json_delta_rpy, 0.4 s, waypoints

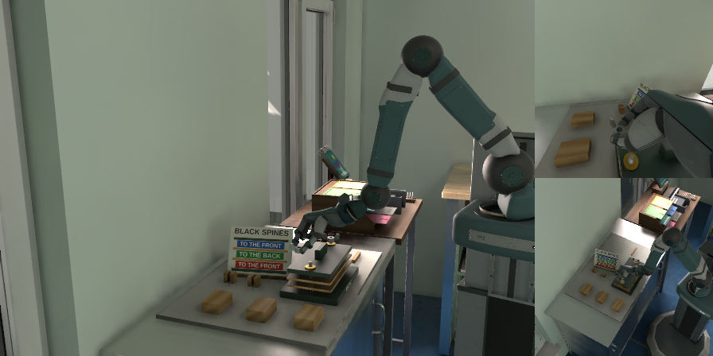R 283 -446 160, 61 -23 -76, -28 -96 7, 6, tips 17 32 125, 16 62 126, 7 44 64. Base. Camera 1459 318 667, -78 -58 -22, -59 81 -2

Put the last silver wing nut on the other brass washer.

{"arm": {"position": {"x": -0.1, "y": 0.1, "z": 0.0}, "grip": 0.00, "thumb": {"thumb_x": 0.6, "thumb_y": 7.8, "thumb_z": -2.0}, "index": {"index_x": 1.0, "index_y": -8.0, "index_z": -2.1}, "middle": {"middle_x": 0.0, "middle_y": 0.0, "middle_z": 0.2}}, "base": {"forward": -23.8, "left": -0.4, "turn_left": 2.0}}
